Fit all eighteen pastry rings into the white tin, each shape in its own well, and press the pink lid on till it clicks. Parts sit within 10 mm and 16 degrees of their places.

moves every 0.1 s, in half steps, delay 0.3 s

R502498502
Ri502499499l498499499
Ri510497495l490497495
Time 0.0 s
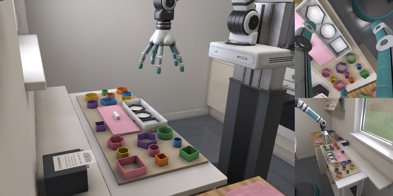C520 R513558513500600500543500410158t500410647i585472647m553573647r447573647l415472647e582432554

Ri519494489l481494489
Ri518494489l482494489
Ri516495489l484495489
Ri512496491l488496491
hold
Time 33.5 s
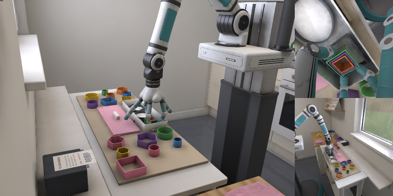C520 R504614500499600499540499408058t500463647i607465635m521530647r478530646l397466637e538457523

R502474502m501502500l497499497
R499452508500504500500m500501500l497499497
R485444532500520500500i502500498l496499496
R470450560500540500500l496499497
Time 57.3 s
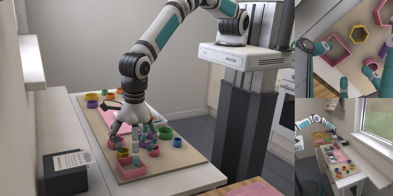C520 R490603424500600501590500543079t500452646i613464629m528538647r472538647l389464631e544485494

hold
hold
R500506502t500498500m501502500r499502500
R500514500t500495500m503504500r497505500
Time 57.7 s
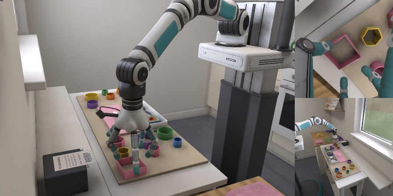C520 R489605420500600500589500546079t500452646i613464629m528538647r472538647l389464631e543493491

R500518500t500494500m504505500r496505500
R502518502498500502500
R502518502
R502516502
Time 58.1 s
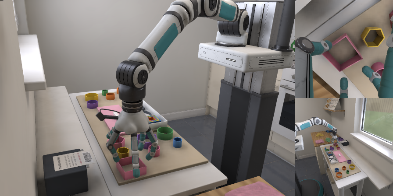C520 R489607420500600500589500546083t500450646i613464629m529540647r471540647l389464631e543494491

R500516502
R501516504
R501510504
hold
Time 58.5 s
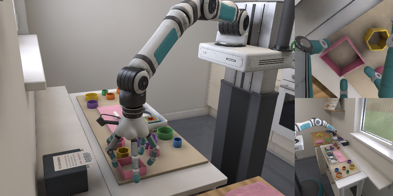C520 R489611419500600499589501546091t500446646i613464629m532543647r468543647l389464631e543497490

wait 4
R502496502
hold
hold
hold
Rt500503500m498497500r502497500l498499498
Rt500505500m497496500r503496500
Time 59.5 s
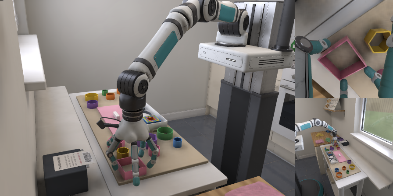C520 R489613419500600499589501546091t500446646i613464629m532543647r468543647l389464631e543499490

Rm497496500r503496500
Rt500505500m497496500r503496500
Rt500505500m497496500r503496500
Rt500505500m497496500r503496500
Rt500501500m499499500r501499500
Rt500501500i497500502l502501501
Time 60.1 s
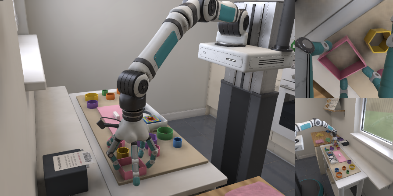C520 R489613419500600499589501546081t500451646i613464629m529539647r471539647l387463629e543499490

R502484502i496501504l503501502
R502458502i496501504
R502434512500508500500i497501503m500498499r500498499
R506420529500520500500t500503499i499500501m499498499r501498499l498499498
R510430554500532500500
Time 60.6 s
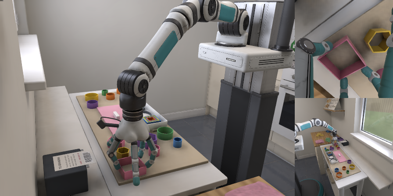C520 R489613419500600499589501546079t500452647i611464630m528538647r472538647l389464631e543498490

R516460581500544500500
R519486600500554498500
R518496604500560498500
R518498602502562498500
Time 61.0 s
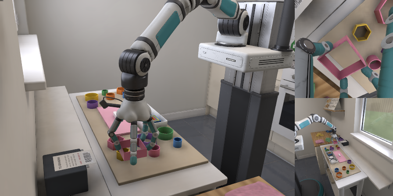C520 R490598425499600499594501533078t500453647i609464633m527538646r473538646l394465635e544482494

R519498600502564498500
R517498598500564500500
R517498596500564500500
R517498598502564498500
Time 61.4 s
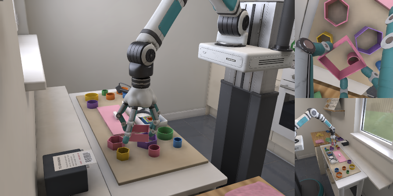C520 R494597447500600499600500490078t500453646i609464632m527538646r473538646l394465635e546466504

R519498600502562498500
R518498604500560500500
R520498604500558500500
R519500600502552498500
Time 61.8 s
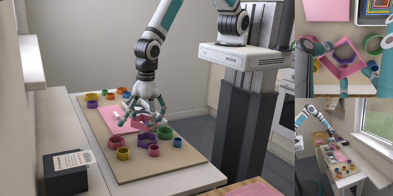C520 R498597467500600499583500444078t500453646i609464632m527538646r473538646l394465635e546456513

R518506594502542498500m500498500r500498500
R513516575500528500500
R509524548
R505522523502502500500
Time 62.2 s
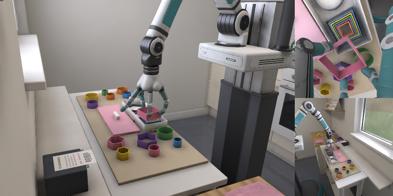C520 R502597489500600499552500415078t500453646i609464632m527538646r473538646l394465635e547449523

R503510509
hold
hold
hold
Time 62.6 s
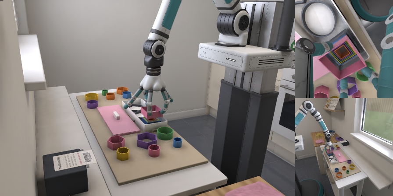C520 R504601500500600500541500409078t500453646i609464632m528538646r472538646l394465635e545449527

R500506502
R498512502500498502500
R498514502
R500512502
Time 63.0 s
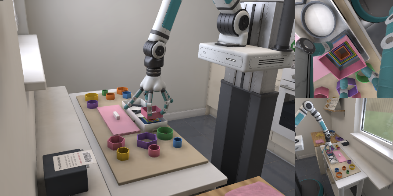C520 R504602500500600500541500409078t500453646i609464632m528538647r472538646l394465635e545449526

R502514502
R502516502
R500516502
R500516502
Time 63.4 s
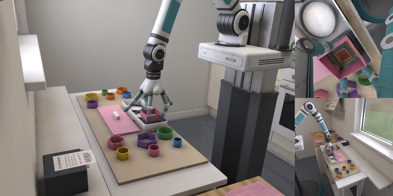C520 R504605500499600500542501409078t500453646i609464632m528538647r472538646l394465635e543451525

R502514502
R502508502
R500502502
hold
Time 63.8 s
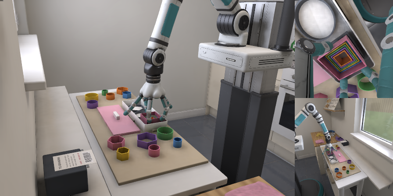C520 R504609500499600500542501409078t500453646i609464632m528538647r472538646l394465635e541454524

hold
Rt500502500l497499498
Rt500501500m500499500r500499500l499500499
Rt500499500m500501500r500501500l501500500
Rm501501500r499501500l501500501
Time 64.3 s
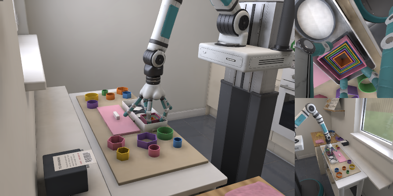C520 R504610500499600500542501409078t500453646i609464632m528538647r472538646l394465635e540455523

Rt500499500m501501500r499501500
R502500502t500499500m501501500r499501500
Rt500497500m502503500r498503500l499500500
Ri502500498l497499497
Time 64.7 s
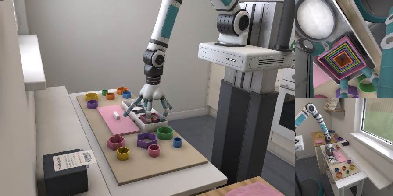C520 R504610500499600500542501409080t500451647i609464632m528539647r472539647l393465635e540455523

Ri503499497l495499496
hold
R502496502i503499497
R502484502r498502500
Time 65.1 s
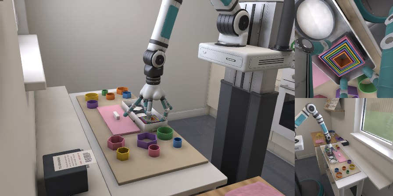C520 R504610500499600500542501409084t500449647i609464632m529540646r471540646l393465635e540455523

R500472502m501502500
R500464502i503499497m501501500r499501500
R502464502i504499496l498499498
R500476502r501500500
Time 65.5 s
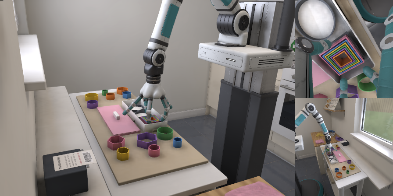C520 R504608500499600500542501409087t500449647i609464632m530541646r470541646l390464632e541454524

Rl498499498
hold
R502498502
R499498506t500502500i503499497m499499500r501499500l499500499
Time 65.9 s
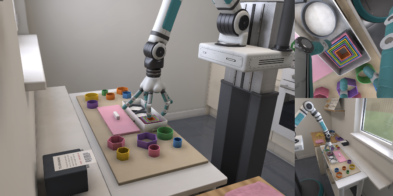C520 R504603500499600500542500409088t500448647i610464632m531542646r469542646l389464631e544450526

R486498526t500505500m497496500r503496500
R468498550500498500500t500508500m495493500r505493500
R450498573500496500500t500510500m494491500r506491500
R440498588500494500500t500511500m493491500r507490500
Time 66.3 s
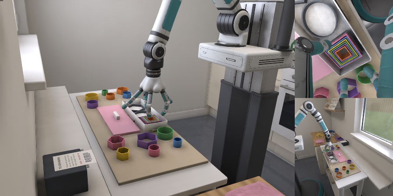C520 R503603501499600500542501409086t500449647i609464632m530542646r470542646l388464630e544450526

R437496593500494500500t500511500m493491500r507490500
R439496594500494500500t500505500m497496500r503496500
R437498591502494500500t500502499i502499498l499500499
R437498591502492500500t500501500i503499497m499499500r501499500l498499498
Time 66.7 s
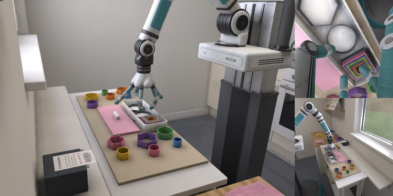C520 R492603517499600500545500411062t500462647i610464632m523532647r477532647l389464631e539450534

R437498593500492500500t500504500m497496500r503496500
R437498593500492500500
R437498593502492500500t500501500m499499500r501499500
R437496591502492502500t500502499i502500498m499498499r501498499l501500500
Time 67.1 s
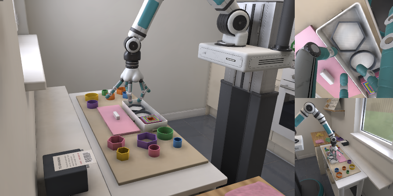C520 R478602537500600500550500413053t500466646i609464632m521528647r480528647l389464631e533453546

R439496592500492502500t500501500i503499497m499499500r500499500l499500499
R439498592500492500500i502499498r501498500l500501500
R437498591502492500500t500501500i502499498m499499500r501499500l499500499
R437498591502494500500t500500501i504499496l496499496
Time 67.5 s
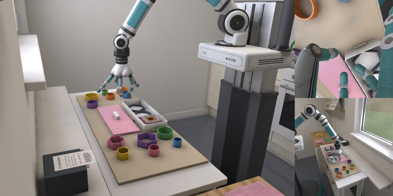C520 R465602557500600500555500416046t500470646i609465633m518525646r482525646l390464631e527458557

R437496591500494500500r500501500l496499496
R439498590500494502500t500499500
R442502586502494502500
R447506579l496498496
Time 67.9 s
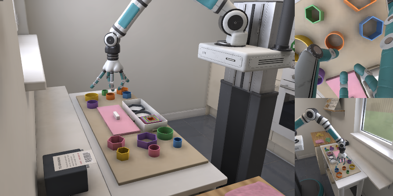C520 R451602577501600500559499419044t500470647i609464632m518524646r483524646l391465633e522465567

R460514559500498500500
R476520537
R490514515
R499504504502500502500
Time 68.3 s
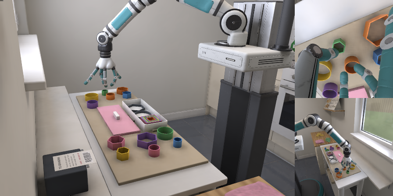C520 R439603595500600500562499422045t500469646i610465632m518524646r482525646l390464632e518476577

R502498498
R502496498
hold
hold
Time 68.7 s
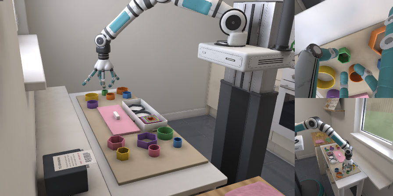C520 R436606599501600499562499422045t500469646i610465632m518524646r482525646l388463630e516482579

R503498496
hold
hold
hold
R503516496
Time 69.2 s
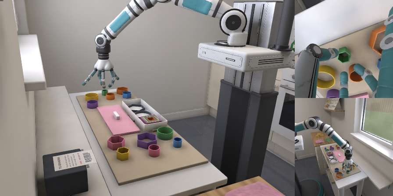C520 R436606598500600500562500422045t500469646i610465632m518524646r482525646l388463630e516482579

R501534494
R501540496
R502534498
R504518499
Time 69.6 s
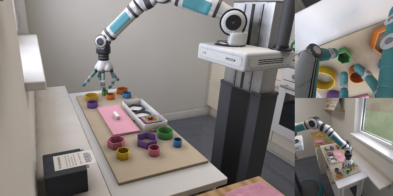C520 R437609598500600500562500422045t500469646i610465632m518524646r482525646l388463630e515483579

R502504500
hold
hold
Rt500501500m499499500r500499500l499500499
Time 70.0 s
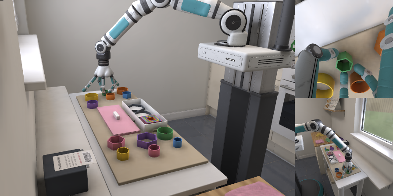C520 R436615597500600500562500422045t500469646i610465632m518524646r482525646l388463630e514488579

Rt500505500m498496500r502496500
hold
Rt500505500m497496500r503496500
Rt500505500m497497500r503496500
Rt500505500m497497500r503496500
Rt500502500m497496500r503496500
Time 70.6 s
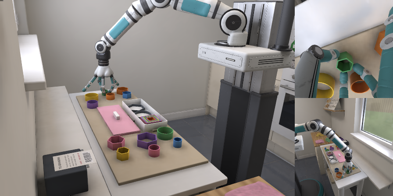C520 R436615598500600500562500422038t500473646i610465632m516522646r484522647l389464631e514488579

Rt500502499i503499497m499499499r501498499
R502494498i502499498l500500499
R502474498i501500499
R504448499r501499499l501500500
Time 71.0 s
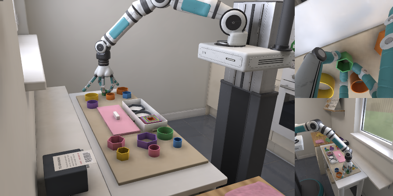C520 R436615598500600500562500422031t500476647i610465632m514519647r486519647l389464631e514488579

R514426490500504500500
R526420476500508500500i501499499
R544442450500512500500
R563474431500516500500
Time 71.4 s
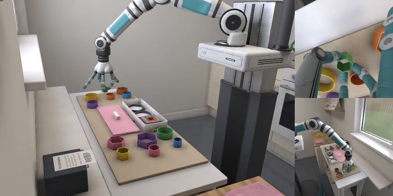C520 R437607597500600500562500422032t500476647i608465634m514520646r486520647l394465635e515484579

R571492424500520498500
R573496424500522498500
R573498424500522500500
R573498424500520500500
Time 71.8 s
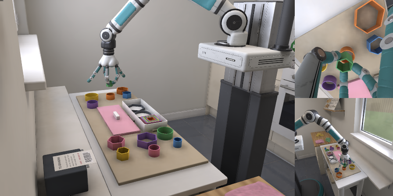C520 R445598588499600500555500417032t500477647i608465633m514520646r486520647l395466636e521468574

R573498424498520500500
R571498424498522498500
R571498424498520498500
R571498424500518500500
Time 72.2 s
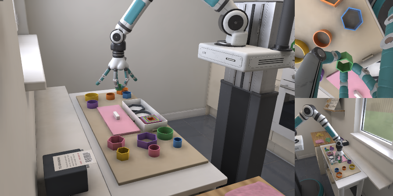C520 R462597569499600501539501408032t500477647i609464633m514520646r486520647l395466636e527458565

R568504430500516500500
R561510437498512500500
R541520458498506500500
R524526477
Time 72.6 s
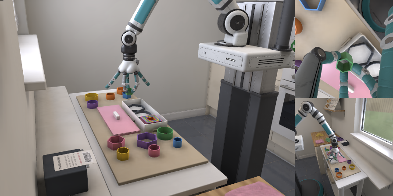C520 R477598552499600501525501403032t500477647i609464633m514520646r486520647l395466636e533451557

R511518492
hold
hold
hold
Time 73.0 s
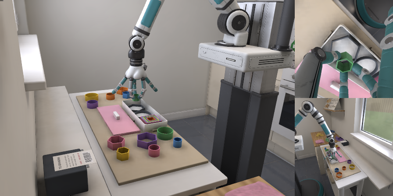C520 R484602544500600500521500402032t500477647i609464633m514520646r486520647l395466636e534450551

hold
R499500504
hold
hold
hold
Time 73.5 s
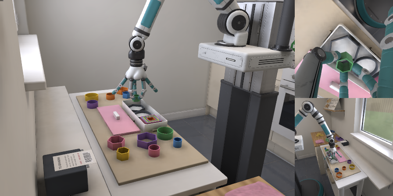C520 R484602544500600500521500402032t500477647i609464633m514520646r486520647l395466636e534451551

R502506500
R500516498502502502500
R500518498
R500514500
R502512500
